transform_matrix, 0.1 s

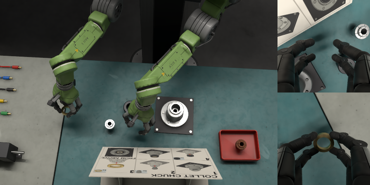R 516 -313 969, 33 -9 -94, -32 -95 -2, 22, tips 19 -19 146, 18 19 146, -18 18 146, -18 -19 146. L 521 -30 948, 26 -12 -96, -36 -93 2, 36, tips 18 26 147, 18 -26 147, -18 -26 147, -18 26 147. Base. Camera 858 82 2175, -36 -10 -93, -19 98 -3
right matrix: 0.888 -0.321 0.329 0.516 -0.310 -0.947 -0.088 -0.313 0.340 -0.024 -0.940 0.969; gripper: 0.022; thumb: 0.019 -0.019 0.146; index: 0.018 0.019 0.146; middle: -0.018 0.018 0.146; ring: -0.018 -0.019 0.146
left matrix: 0.897 -0.361 0.257 0.521 -0.339 -0.932 -0.124 -0.030 0.284 0.024 -0.958 0.948; gripper: 0.036; thumb: 0.018 0.026 0.147; index: 0.018 -0.026 0.147; middle: -0.018 -0.026 0.147; ring: -0.018 0.026 0.147
base: 0.000 0.000 0.000

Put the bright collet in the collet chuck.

right matrix: 0.888 -0.321 0.329 0.516 -0.310 -0.947 -0.087 -0.313 0.339 -0.025 -0.940 0.969; gripper: 0.008; thumb: 0.018 -0.007 0.141; index: 0.019 0.000 0.139; middle: -0.017 0.000 0.138; ring: -0.017 0.000 0.138
left matrix: 0.869 -0.462 0.178 0.523 -0.448 -0.886 -0.114 -0.089 0.210 0.020 -0.977 0.945
